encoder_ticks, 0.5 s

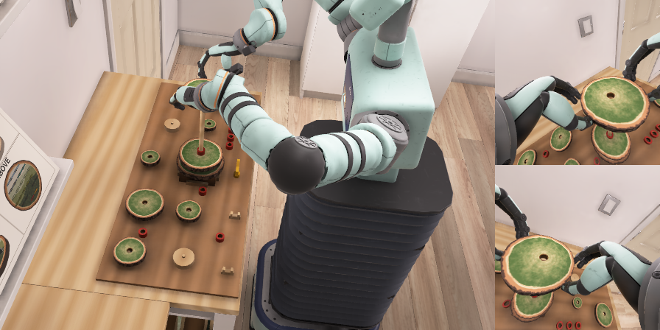R joints 121 52 -89 127 99 -95 164, 441 -27 290, 14 31 -94, 92 -39 1, 39, tips 13 13 105, 20 65 106, 5 65 105. L joints 115 76 -98 124 89 -41 95, 472 84 290, -8 -49 -87, -99 17 -1, 39, tips 12 -14 104, 18 -65 105, 3 -65 105. Torso joints 243. Base. Camera 347 1019 1083, -2 -69 -72, -99 -8 10
3423,2639,1030,3493,3173,967,3910,39,13,13,105,20,65,106,5,65,105,3354,2908,938,3458,3066,1582,3134,39,12,-14,104,18,-65,105,3,-65,105,243,0,0,2048

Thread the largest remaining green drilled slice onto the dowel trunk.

3398,2615,1012,3501,3129,970,3944,24,20,16,105,21,61,104,5,65,105,3315,2897,936,3471,2988,1596,3181,24,21,-19,104,18,-59,105,3,-65,105,243,0,0,2048
